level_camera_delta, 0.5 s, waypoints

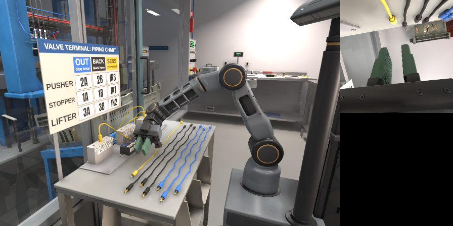R -101 332 721, -25 53 -81, 95 0 -30, 19. Base. Camera 408, 0 26 97, 100 -1 0

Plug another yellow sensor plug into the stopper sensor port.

R489541487499499500500 B500500500
